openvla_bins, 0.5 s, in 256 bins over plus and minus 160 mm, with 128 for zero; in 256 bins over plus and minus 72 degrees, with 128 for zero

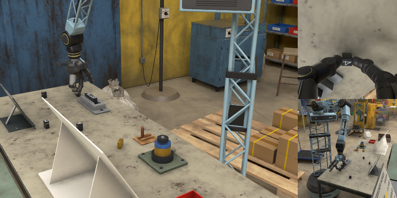R -372 -50 1859, 2 92 40, 24 -39 89, 16, tips 0 -22 175, 30 115 165, 0 18 177, -30 114 165. Camera 651, 0 -94 -35

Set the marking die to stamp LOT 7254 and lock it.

145 93 89 128 82 111 3 128 128 128 128 118 134 128 128 128 128 118 134
